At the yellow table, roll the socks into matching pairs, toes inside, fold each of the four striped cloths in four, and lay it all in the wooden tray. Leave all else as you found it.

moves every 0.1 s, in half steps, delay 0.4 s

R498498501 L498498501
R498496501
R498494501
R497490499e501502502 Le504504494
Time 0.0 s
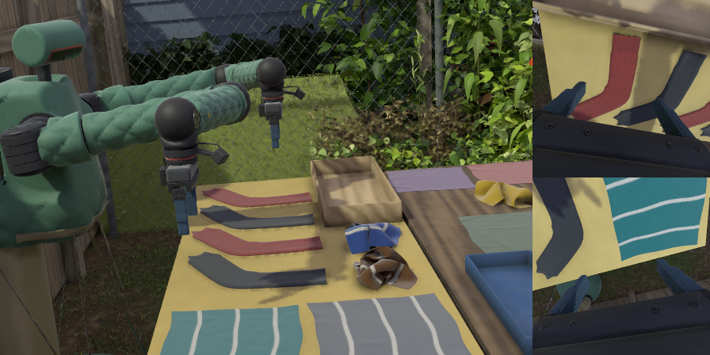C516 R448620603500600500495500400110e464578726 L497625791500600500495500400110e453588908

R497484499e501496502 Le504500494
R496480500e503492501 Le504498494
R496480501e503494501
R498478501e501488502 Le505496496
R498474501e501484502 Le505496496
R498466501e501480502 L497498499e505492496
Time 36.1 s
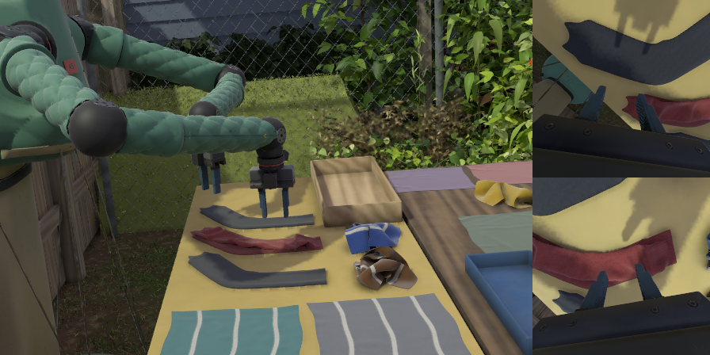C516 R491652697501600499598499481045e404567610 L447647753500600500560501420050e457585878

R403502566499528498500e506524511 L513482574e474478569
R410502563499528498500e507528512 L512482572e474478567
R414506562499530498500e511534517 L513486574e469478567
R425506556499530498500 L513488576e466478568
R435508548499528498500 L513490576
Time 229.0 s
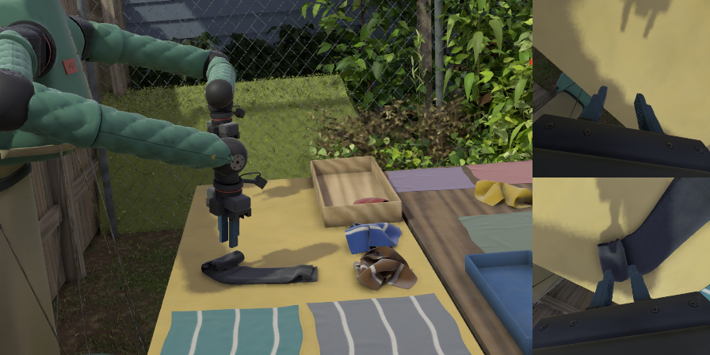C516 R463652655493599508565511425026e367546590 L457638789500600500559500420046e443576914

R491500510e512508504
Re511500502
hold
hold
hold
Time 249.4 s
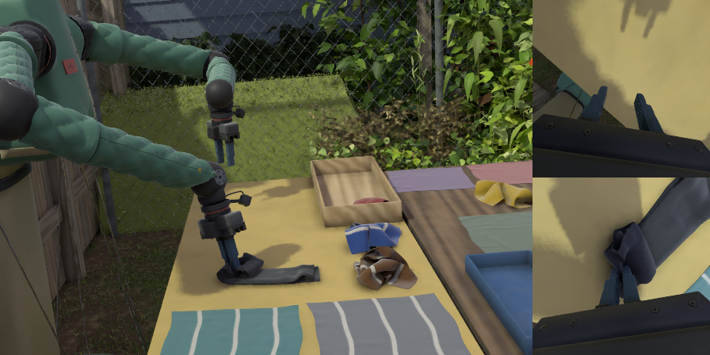C516 R466665650518597485575476438008e368551590 L457638789500600500559500420046e443576914

R510482498516488526500
R512482498514486527500
R514482497514486527500
R514484497516484526500
R514486497516484526500e562504524
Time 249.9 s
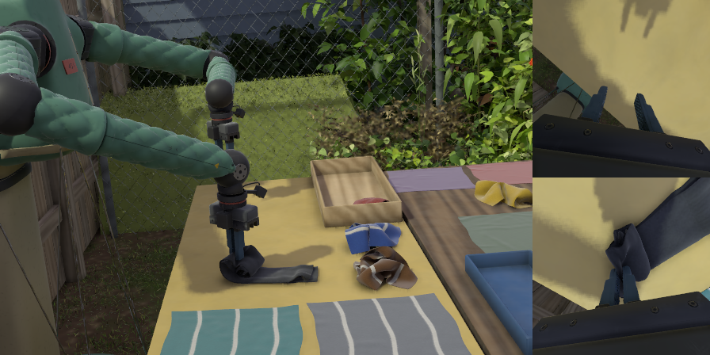C516 R468659649495600503581505442008e370549591 L457638789500600500559500420046e443576914

R516486496513484525500e565506527
R519486495513484525500
R517492494513486525500
R518496496512484527500
R518498496510482526500
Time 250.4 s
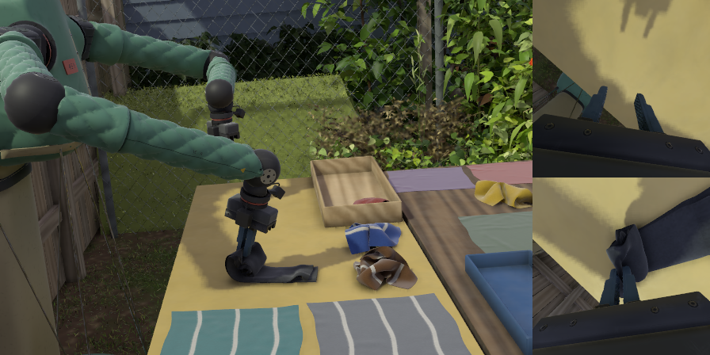C516 R472656648473595513584530455007e381549594 L457638789500600500559500420046e443576914

R521502494507480525500
R521506494507480525500
R524510495507480525500
R523512494505480526500
R523514494504480522500e583530568
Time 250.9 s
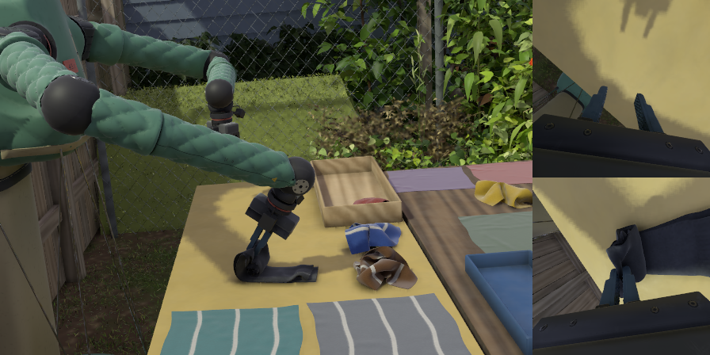C516 R478655646447583517579556473007e396553602 L457638789500600500559500420046e443576914

R523514494503480520500
R523514494502482516500
R521518494501484515500
R515514494500488511500
R512510498500490506500
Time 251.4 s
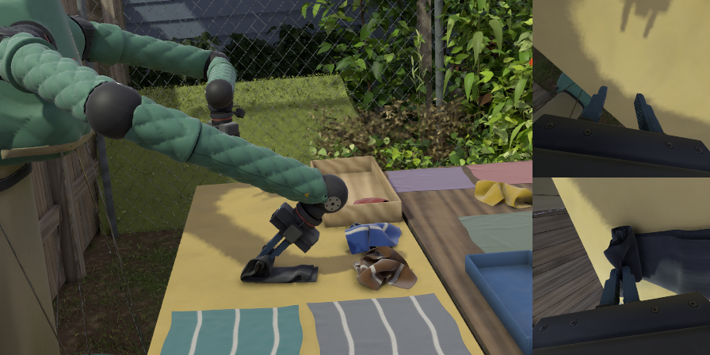C516 R485659644428568511568573490007e413559615 L457638789500600500559500420046e443576914

R504504499499494503500
hold
hold
hold
hold
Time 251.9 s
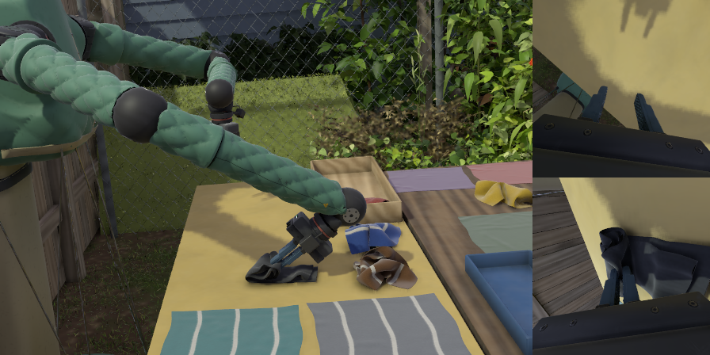C516 R489663643420560503560580498007e424564626 L457638789500600500559500420046e443576914

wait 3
R504496500500504500500
R509498501500506500500
R507498502500506500500
hold
hold
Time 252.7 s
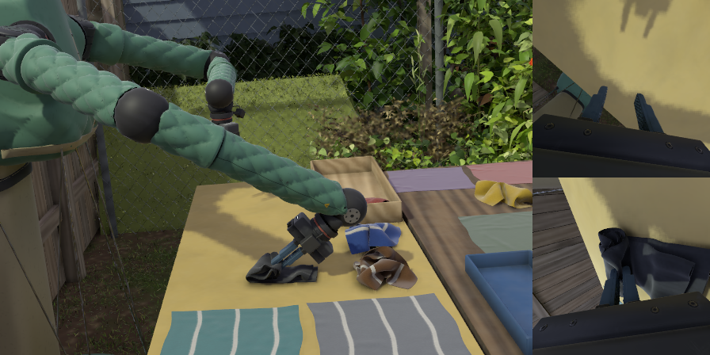C516 R490664643420560502560580499007e424565626 L457638789500600500559500420046e443576914

hold
hold
hold
hold
R498494501
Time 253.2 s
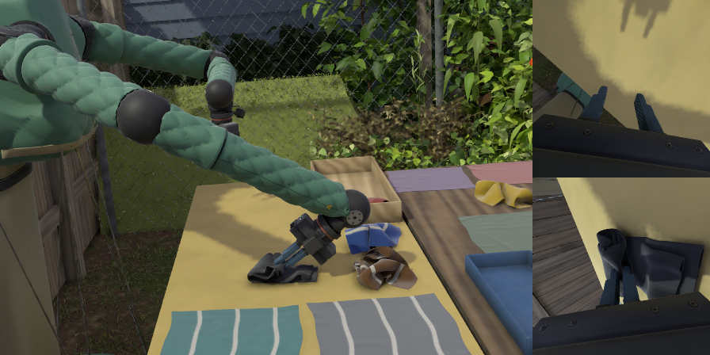C516 R491664642420560505560580496007e425566627 L457638789500600500559500420046e443576914

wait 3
R505492502499500498519
R513486501
R526482501500498496500
R532482499499498492500
R523478500498500484500e515488512
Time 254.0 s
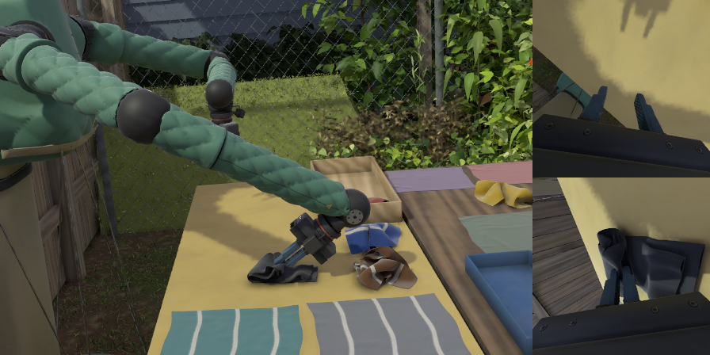C516 R491664642420560505560580496007e425566627 L457638789500600500559500420046e443576914

R509474501497500475500
R500466500497500469500
R498460501498500467500
R498460501498502465500
R499464503498502465500
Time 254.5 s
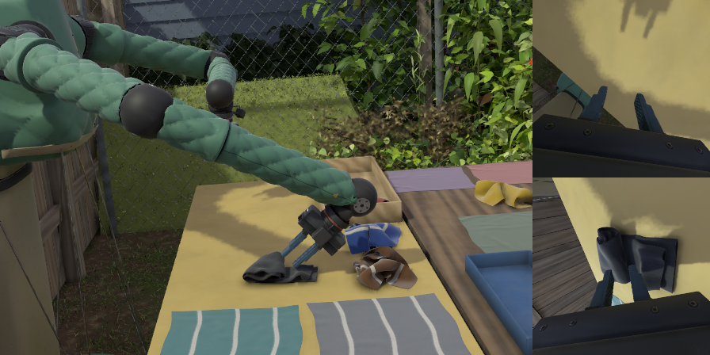C516 R498660642424565504565576496026e427563628 L457638789500600500559500420046e443576914

R499470503498500465500
R499476503498500465500e460480468
R494486502498500465500e457484469
R490492502499500464500e455494470
R482496503499500464500e445496467
